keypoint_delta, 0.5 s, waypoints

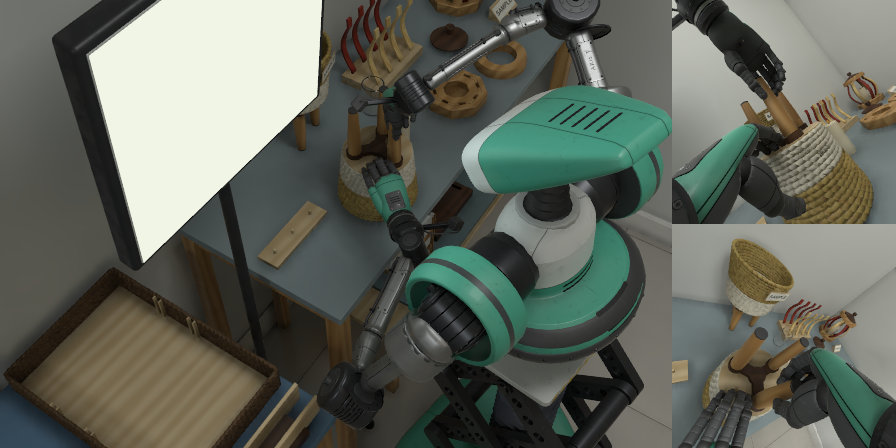R 68 1264 1248, 0 100 -1, -16 1 99, 16, tips 14 32 124, 21 63 125, 3 62 125, -12 58 121, -28 60 109. L 54 1391 1205, -18 65 74, 24 76 -61, 78, tips 15 0 124, 21 -93 125, 4 -94 126, -12 -94 121, -28 -95 107. Base. Camera 1506, -3 78 62, 100 4 0

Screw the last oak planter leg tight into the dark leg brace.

R498502503481501523526500478t504523492i499487496m501493497r500500500l500500500 L499504501498491506505516490t500500501i501502500m500514499r500501500 B500500500
